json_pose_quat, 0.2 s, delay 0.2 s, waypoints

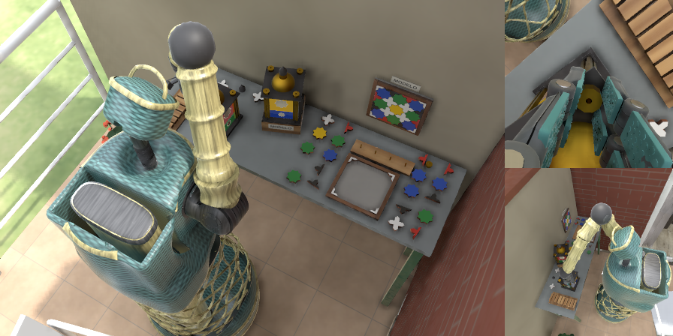R 448 160 181, 0 0 -100, 82 57 0, 20. Base. Camera -401 -694 1678, 40 29 -87, 49 -87 -6
{"arm": {"position": [0.448, 0.160, 0.181], "rotation": [0.000, -0.463, -0.886, -0.001], "gripper": 0.020}, "base": [0.000, 0.000, 0.000]}

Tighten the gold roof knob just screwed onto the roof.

{"arm": {"position": [0.449, 0.160, 0.181], "rotation": [-0.001, -0.460, -0.888, 0.000], "gripper": 0.028}}
